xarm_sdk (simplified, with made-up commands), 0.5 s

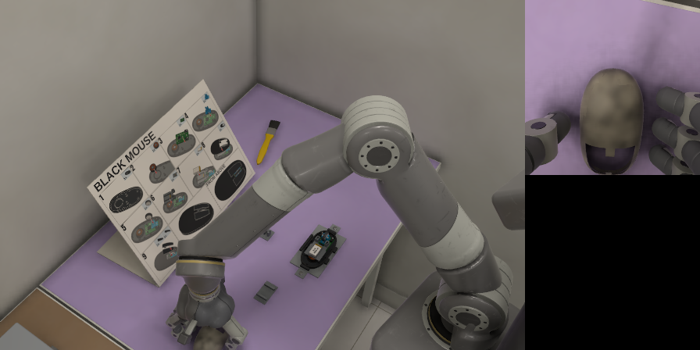R 442 320 28, 0 0 -100, 95 31 0, 75, tips 0 -51 176, 30 47 178, 0 48 178, -30 48 178. Base. Camera -78 694 1220, 47 -48 -74, -72 -70 0
arm.set_servo_cartesian([441.8, 319.9, 27.6, 180.0, -0.1, 108.1])
arm.set_gripper_position(419)
arm.move_thumb(0.0, -50.8, 175.7)
arm.move_index(30.3, 47.3, 177.7)
arm.move_middle(0.0, 47.6, 178.1)
arm.move_ring(-30.3, 48.1, 177.7)
base.move(0.0, 0.0, 0.0)

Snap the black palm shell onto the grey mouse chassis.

arm.set_servo_cartesian([442.0, 319.6, 25.1, 179.9, -0.1, 108.0])
arm.set_gripper_position(365)
arm.move_thumb(0.0, -45.8, 175.7)
arm.move_index(30.3, 42.3, 177.7)
arm.move_middle(0.0, 42.6, 178.1)
arm.move_ring(-30.3, 43.1, 177.7)
base.move(-0.1, 0.0, 0.0)
